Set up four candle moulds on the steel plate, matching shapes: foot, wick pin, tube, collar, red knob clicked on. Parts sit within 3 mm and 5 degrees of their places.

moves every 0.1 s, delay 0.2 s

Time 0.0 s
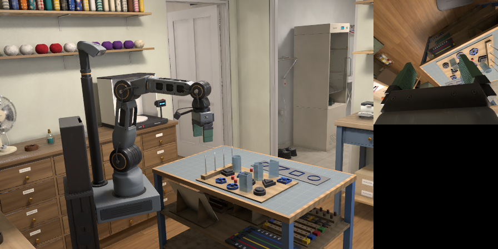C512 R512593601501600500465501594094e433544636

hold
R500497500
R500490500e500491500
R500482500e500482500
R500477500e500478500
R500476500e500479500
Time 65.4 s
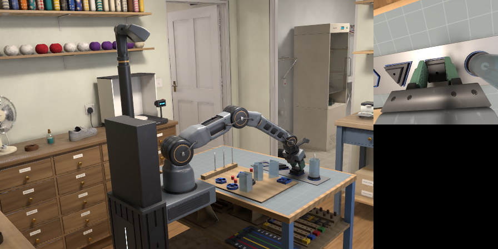C512 R638664695539586532563501422038e550582646

R500504500
R500504500
hold
hold
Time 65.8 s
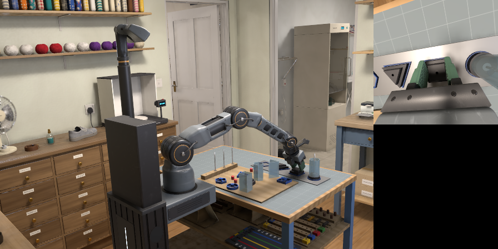C512 R638665695539586532563501422038e550583646

R500501500500500500510
R500501500500500500509
hold
hold
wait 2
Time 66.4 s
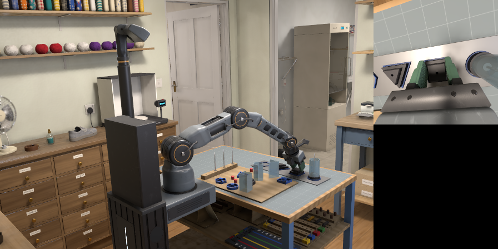C512 R637666695539586532563500422044e550583646

hold
hold
R499489500
R496477500500499500483
R484469501500495500500
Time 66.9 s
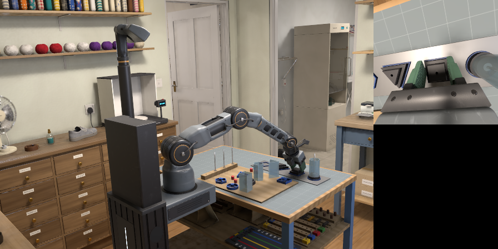C512 R637665695539586532563500422047e550583646

R471467502500491501500
R459470503499488501500
R451476504499485501500
R447482504499483501500
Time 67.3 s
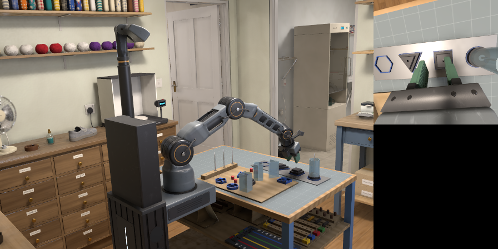C512 R629652696536586535569500428033e545571645

R445485504499483501500
R444487504499482501500
R443488504499481501500
R445491503499481501500
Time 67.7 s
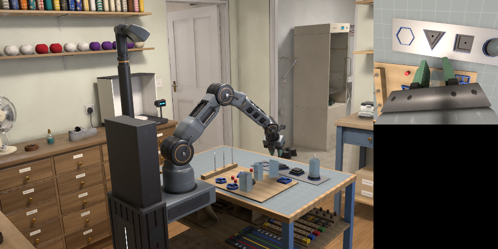C512 R606644698526587541585500447030e533555642

R445492503499481501500
R446493503499481501500
R447494504499480501500
R449495503499480501500
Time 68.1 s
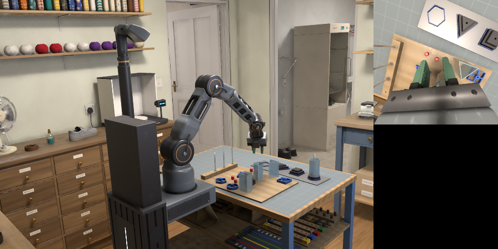C512 R583640699514588545596499472030e521545640

R449495503499481501500
R451495502499481500500
R452496502499480500500
R454498502499480500500
